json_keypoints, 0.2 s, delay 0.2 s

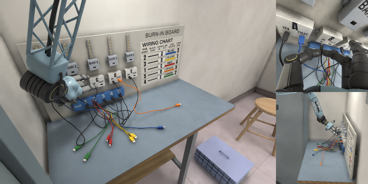R 781 536 161, 80 -8 -60, 23 -87 43, 3, tips 0 -15 159, 30 94 177, 0 11 161, -30 94 177. Camera 146 392 505, 83 -22 -51, -27 -96 -3
{"arm": {"points": [685.0, 545.6, 232.4, 778.0, 545.9, 155.8, 783.4, 526.0, 165.6], "thumb": [0.0, -15.3, 159.1], "index": [30.3, 93.6, 177.0], "middle": [0.0, 10.9, 160.7], "ring": [-30.3, 93.7, 176.6]}}

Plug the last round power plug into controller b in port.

{"arm": {"points": [692.3, 546.4, 233.0, 785.0, 546.5, 156.1, 790.1, 529.2, 164.8], "thumb": [0.0, -3.3, 151.6], "index": [30.3, 94.6, 176.0], "middle": [0.0, -7.1, 149.8], "ring": [-30.3, 94.0, 176.5]}}
